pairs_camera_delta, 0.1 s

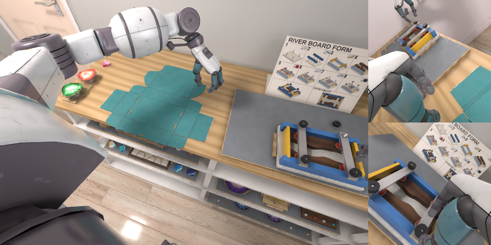R 566 139 560, 0 59 81, 10 -80 59, 23, tips 21 27 153, 22 89 155, 9 54 92. L 91 -158 768, 0 59 81, -84 -44 32, 34, tips 21 -31 154, 30 -85 155, 5 -85 155. Base. Camera 676, 0 -59 -81

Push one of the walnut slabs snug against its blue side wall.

R: position x=-2 y=-3 z=+2 rotation rx=+0.0 ry=+0.1 rz=+0.2 grip=-1 thumb thumb_x=+0 thumb_y=+0 thumb_z=+0 index index_x=+0 index_y=+0 index_z=+0 middle middle_x=+0 middle_y=+0 middle_z=+1 | L: position x=+0 y=+0 z=+0 grip=+1 thumb thumb_x=-1 thumb_y=+1 thumb_z=+0 index index_x=+0 index_y=-1 index_z=+0 middle middle_x=+0 middle_y=+0 middle_z=+0
